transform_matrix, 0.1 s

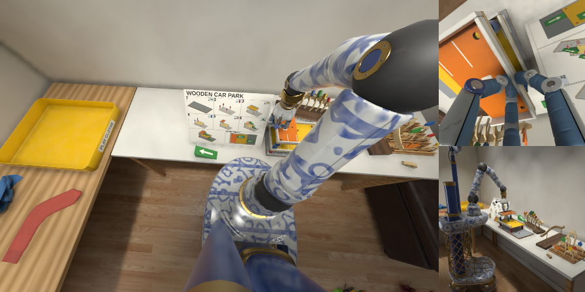R 392 -98 182, 0 -11 -99, 83 55 -6, 0, tips 0 -5 145, 10 6 146, -6 2 145. Base. Camera -1 155 785, 40 3 -92, 7 -100 0
matrix: -0.551 0.835 0.000 0.392 0.829 0.547 -0.113 -0.098 -0.094 -0.062 -0.994 0.182; gripper: 0.000; thumb: 0.000 -0.005 0.145; index: 0.010 0.006 0.146; middle: -0.006 0.002 0.145
base: 0.000 0.000 0.000

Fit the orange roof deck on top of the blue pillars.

matrix: -0.553 0.833 0.007 0.391 0.826 0.549 -0.130 -0.098 -0.112 -0.066 -0.991 0.177; gripper: 0.036; thumb: 0.000 0.021 0.125; index: -0.023 -0.014 0.116; middle: 0.026 -0.016 0.114
